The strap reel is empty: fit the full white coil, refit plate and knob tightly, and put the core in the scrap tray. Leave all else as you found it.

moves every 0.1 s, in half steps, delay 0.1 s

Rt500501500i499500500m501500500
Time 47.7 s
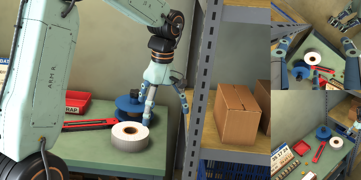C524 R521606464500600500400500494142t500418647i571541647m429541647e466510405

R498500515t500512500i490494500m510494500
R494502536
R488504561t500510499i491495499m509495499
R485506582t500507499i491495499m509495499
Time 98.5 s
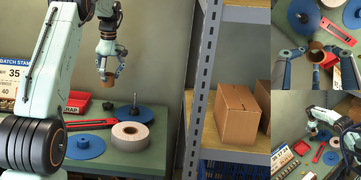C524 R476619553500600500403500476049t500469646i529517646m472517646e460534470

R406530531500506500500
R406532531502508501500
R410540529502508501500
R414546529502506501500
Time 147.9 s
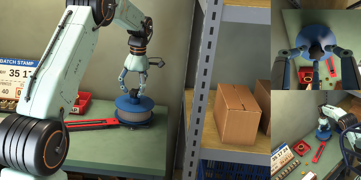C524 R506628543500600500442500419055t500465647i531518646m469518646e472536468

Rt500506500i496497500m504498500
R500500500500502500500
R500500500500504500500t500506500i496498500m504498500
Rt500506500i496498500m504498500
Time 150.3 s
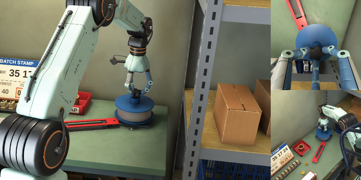C524 R506628543500600500564500577038t500474646i524514646m477513645e472536468

R500498504501610498500
R501498503501608498500
R501498503500610500500
R501498503500610500500
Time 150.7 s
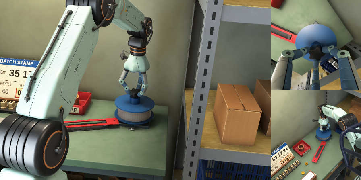C524 R506628543500600500600500504038t500474646i524514646m477513645e472536468

R501498503499608497500
R501498503499608497500
R501498503501610498500
R502498501500610500500
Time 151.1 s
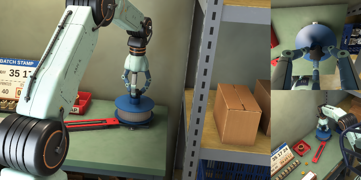C524 R506629543500600500571500429038t500474646i524515646m477513645e472536469

R502498501500610500500
R502498501500610500500
R502498501498604499500
R503498499498564499500
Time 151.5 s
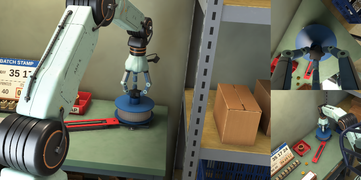C524 R506629543500600500495500400038t500474646i524514646m477513645e472536468

R501498498500522500500i465475474
hold
hold
R501498498500498500500t500525488i472480482m529484482
R501498498500496500500t500509497i489493496m511494496
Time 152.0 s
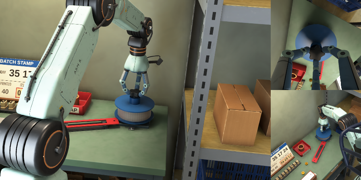C524 R506629543500600500477500403038t500474646i524514646m478513645e472536468

R503498499500494500500t500499500i501500500m499500500
R502498501500484500500t500497500i503501500m498502500
R500500500500452500500t500496500i504502500m497503500
R500500500500416500500t500493500i506502500m495504500
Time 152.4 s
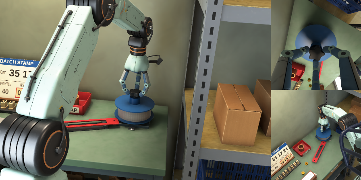C524 R506628543500600500482500402043t500471646i525516646m475514646e472536468

R500500500500400500500i506502500
R500500500500396500500t500497500i503501500
R500500500500396500500
R500500500500398500500i499500500
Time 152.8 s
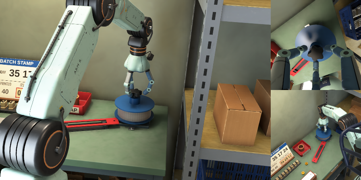C524 R506628543500600500550500413055t500465646i531518646m470518646e472536468

R500500500499396502500
R500500500499398502500
R500502500500396500500
R500500500500398500500
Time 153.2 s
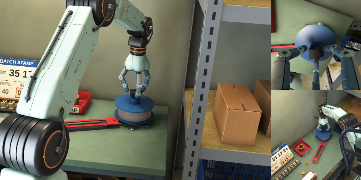C524 R506628543500600500597500474055t500465646i531518646m470518646e472536469

R500500500500398500500
R500500500500398500500
R500500500499396502500
R500500500499398502500
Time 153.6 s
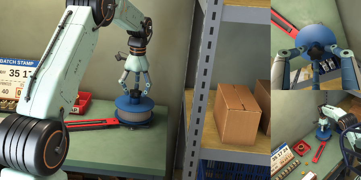C524 R506628543501600500587499549055t500465646i531518646m470518646e472536469

R500500500500398500500
R500500500500398500500
R500500500499398502500
R500500500499398502500
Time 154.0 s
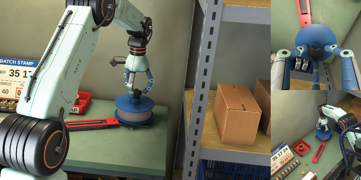C524 R506628543501600500527500596055t500465646i531518646m470518646e472536469

R500500500502396501500
R500500500502398501500
R500500500500398500500
R500500500500404500500
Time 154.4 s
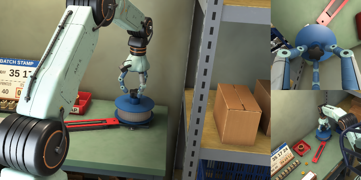C524 R506628543500600500451500587055t500465646i531518646m470518646e472536468

R500500500500438500500
hold
hold
hold
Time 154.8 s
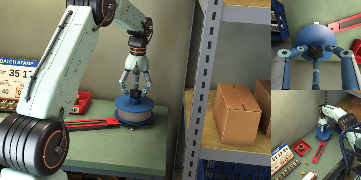C524 R506628543500600500417500556055t500465646i531518646m470518646e472536469

Rt500505500i497498500m504498500
R500500500500502500500
R500500500500504500500t500505500i497498500m504498500
R500500500500504500500t500505500i497498500m503498500
R500500500500506500500t500499500i497498500m503498500
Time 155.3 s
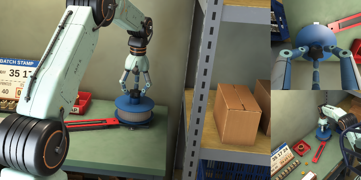C524 R506628543500600500418500558047t500469647i528516646m473516646e472536469

R500500500500516500500t500499500i497498500m503498500
R498500499500548500500i497498501m503498501
R500500500500578500500t500501500i499500500m500499500
R500500500500592500500t500514495i485492493m515490493
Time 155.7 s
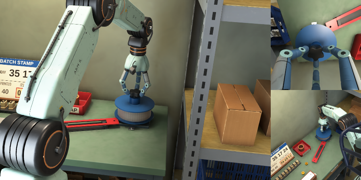C524 R506628543500600500431500572043t500469647i526514647m475515647e472536468

R500502500498596499500t500526489i471484483m529482482
R500500500498596499500t500532483i463480474m538477472
R500498500500598500500
R500498500500596500500t500530484m536477473
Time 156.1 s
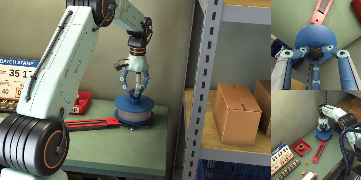C524 R506629543500600500494500600038t500473646i523512645m478515646e472536469

R500498500500596500500
R500498500501596498500
R500498500501596498500
R500498500500596500500
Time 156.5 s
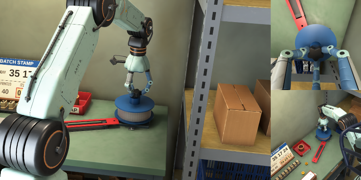C524 R506629543500600500563500578038t500473645i523512645m478515646e472536469

R500498500500596500500
R500498500500596500500
R499498502500596500500i463483475m534474473
R499498502501598498500
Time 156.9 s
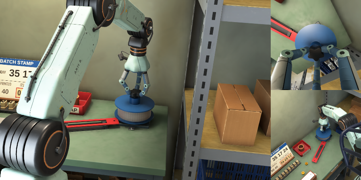C524 R507629543500600500599500517038t500473645i525510645m480517645e472536469

R499498502501596498500i461486475m531472474
R498498503500588500500
R500498504500580500500
R501498503498572499500
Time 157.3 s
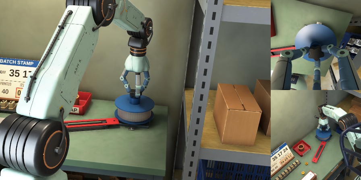C524 R506629543500600500586500450038t500473645i525511645m480517646e472536468

R499498502498572499500
R501498503501572498500i461486475m531471474
R501498503501566498500
R501498503500544500500i459487475m530469474
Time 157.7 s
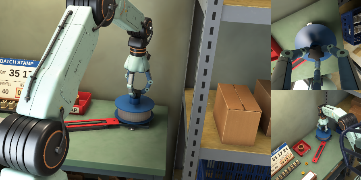C524 R506629543500600500549500413038t500473645i525510645m480518645e472536468

Ri459489475
hold
Ri457491475m528467474
R503498502500506500500
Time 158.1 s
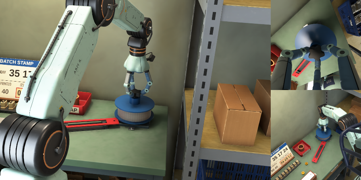C524 R506629543500600500533500406038t500474645i526509645m481518645e472536469

R503498502500520500500
R503498502500534500500i456492474m528467473
R503498502500526500500
hold
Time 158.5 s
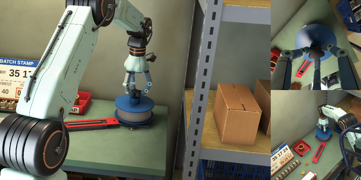C524 R506629543500600500522500403038t500474645i526509645m480517645e472536469

Rt501529485i455493474m528466473
R503498502500506500500
Rt501529485i455494473m528465473
Rt501522490i462492480m525472480
R503498502500498500500t500508497i487497496m509491496
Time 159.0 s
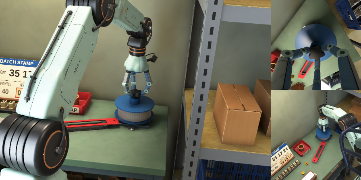C524 R506629543500600500519500402038t500474645i526509646m480517645e472536469

R503496502500490500500t500499500i501500500m499500500
R503496502500490500500t500497500i502501500m497501500
R503494502t500495500i503502500m496501500
R502476501502498501500t500482500i513511500m483506499
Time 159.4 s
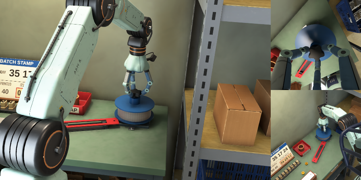C524 R506628543500600500526499403044t500471645i529511646m477520646e472536469

R500452500t500472501i522517501m469513499
R499426497t500465501i529521500m464515499
R498412499t500463500i531521500m466516500
R500424500t500476500i522514499
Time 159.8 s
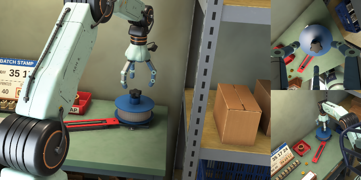C524 R506616543500600501526501404111t500437647i554530648m444533647e471533466

R502448501
R500474500t500497500
Ri501501500
hold
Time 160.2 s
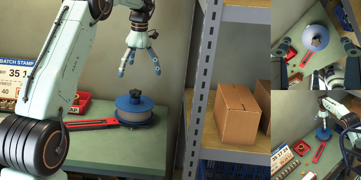C524 R506606543500600500526500404142t500418647i571540647m429541646e471531464

hold
hold
hold
hold
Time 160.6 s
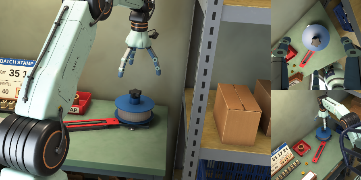C524 R506606543500600500526500404142t500418647i571541647m429541646e471531464

hold
hold
hold
hold
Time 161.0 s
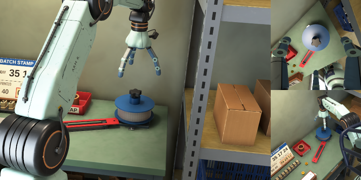C524 R506606543500600500526500404142t500418647i571541647m429541646e471531464

done
